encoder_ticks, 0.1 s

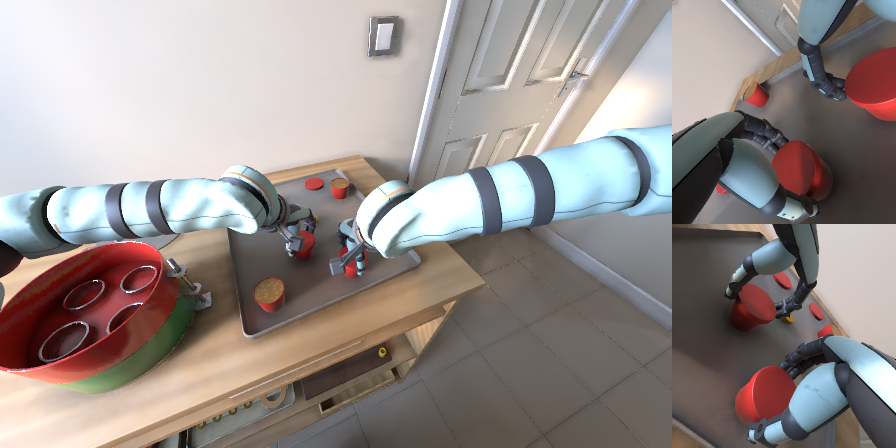R joints 120 48 -97 116 83 -68 100, 508 1 51, 1 -3 -100, 91 42 0, 59, tips 13 2 104, 18 73 105, 3 74 105. L joints 94 64 -71 118 83 -81 85, 545 108 50, 2 2 -100, -94 35 -1, 59, tips 12 -3 104, 18 -75 105, 3 -75 105. Torso joints 149. Base. Head 4 29. Camera 218 7 413, 72 6 -69, 7 -100 -2
3417,2593,945,3366,2988,1271,3182,59,13,2,104,18,73,105,3,74,105,3112,2774,1243,3392,2990,1132,3012,59,12,-3,104,18,-75,105,3,-75,105,149,0,0,2048,2092,2376

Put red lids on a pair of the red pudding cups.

3417,2594,945,3366,2988,1271,3182,69,13,-1,104,18,79,105,3,79,105,3112,2774,1243,3393,2990,1132,3012,67,12,1,104,18,-79,105,3,-79,105,149,0,0,2048,2093,2378
